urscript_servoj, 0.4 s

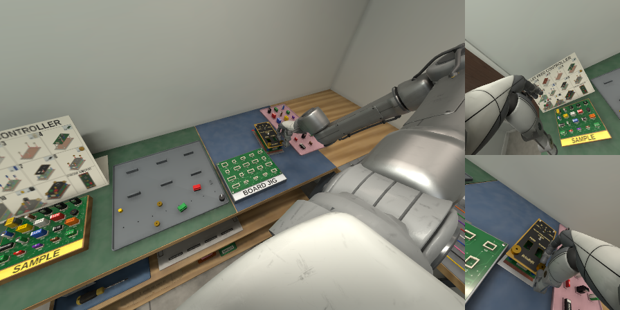R joints -17 105 -39 110 0 -20 115, 424 -616 56, 1 1 -100, 93 -36 0, 5, tips 17 35 122, 20 63 123, 7 48 68, -11 46 60. L joints 52 73 -16 126 73 -100 54, 579 344 418, 0 0 -100, -100 0 0, 104, tips 9 10 133, 25 -112 135, 6 -113 135, -11 -113 131. Torso joints 820. Base. Head -39 48. Camera 113 -51 636, 51 -42 -75, -63 -77 0
servoj([-0.2917, 1.8267, -0.6738, 1.9267, 0.0042, -0.3451, 2.0079]) # right
rq_move(243) # right
set_thumb([0.017, 0.035, 0.122]) # right
set_index([0.020, 0.063, 0.123]) # right
set_middle([0.007, 0.048, 0.068]) # right
set_ring([-0.011, 0.046, 0.060]) # right
servoj([0.9151, 1.2794, -0.2866, 2.1987, 1.2786, -1.7407, 0.9381]) # left
rq_move(0) # left
set_thumb([0.009, 0.010, 0.133]) # left
set_index([0.025, -0.112, 0.135]) # left
set_middle([0.006, -0.113, 0.135]) # left
set_ring([-0.011, -0.113, 0.131]) # left
set_torso([0.820])
set_base([0.000, 0.000, 0.0000])
set_head([-0.6860, 0.8436])

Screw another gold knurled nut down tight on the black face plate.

servoj([-0.0978, 1.7620, -0.7687, 2.0906, 0.3397, -0.8462, 2.0760]) # right
rq_move(255) # right
set_thumb([0.021, 0.055, 0.114]) # right
set_index([0.022, 0.048, 0.115]) # right
set_ring([-0.011, 0.045, 0.061]) # right
servoj([0.9093, 1.2803, -0.2848, 2.2032, 1.2770, -1.7383, 0.9402]) # left
set_torso([0.822])
set_base([0.000, 0.000, 0.0009])
set_head([-0.6842, 0.8436])
